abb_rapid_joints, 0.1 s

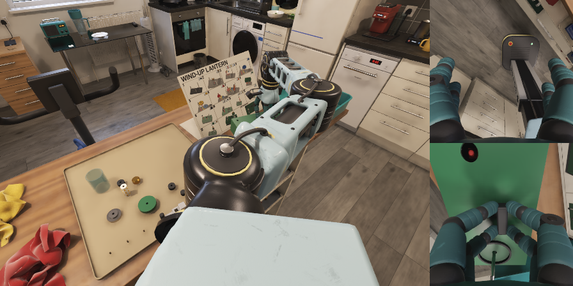R joints 94 133 -98 55 -89 84 166, -55 -760 137, 0 0 -100, 45 -89 0, 7, tips 19 -11 130, 19 13 130, -19 13 130, -19 -10 131. L joints 125 68 -94 129 -61 104 -26, 328 226 345, 0 0 -100, 0 -100 0, 112, tips 19 66 131, 19 -66 131, -19 -66 131, -19 66 131. Torso joints 798. Base. Head -83 44. Camera 60 -84 622, 9 -71 -69, -99 -12 0
T_ROB_R: MoveAbsJ [94.2,132.7,-98.5,55.3,-89.4,83.7,166.2], vmax, fine, tool0;
T_ROB_R: g_MoveTo 7.2;
T_ROB_R: Set_thumb [18.5,-10.6,129.9];
T_ROB_R: Set_index [18.6,12.7,130.3];
T_ROB_R: Set_middle [-18.6,12.9,130.2];
T_ROB_R: Set_ring [-18.6,-10.5,130.6];
T_ROB_L: MoveAbsJ [125.2,67.9,-93.7,128.7,-61.1,103.8,-26.0], vmax, fine, tool0;
T_ROB_L: g_MoveTo 111.7;
T_ROB_L: Set_thumb [18.6,66.1,131.0];
T_ROB_L: Set_index [18.6,-66.1,131.0];
T_ROB_L: Set_middle [-18.6,-66.1,131.0];
T_ROB_L: Set_ring [-18.6,66.1,131.0];
Set_torso [797.6];
Set_base [0.0,0.0,0.0];
Set_head [-83.1,43.9];

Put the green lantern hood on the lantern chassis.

T_ROB_R: MoveAbsJ [94.4,132.6,-98.8,54.9,-89.4,83.5,165.9], vmax, fine, tool0;
T_ROB_R: g_MoveTo 0.0;
T_ROB_R: Set_thumb [18.5,12.2,117.1];
T_ROB_R: Set_index [18.6,-22.0,107.0];
T_ROB_R: Set_middle [-18.6,-22.0,106.3];
T_ROB_R: Set_ring [-18.6,22.6,108.5];
Set_base [0.0,0.1,0.0];
Set_head [-82.9,43.9];
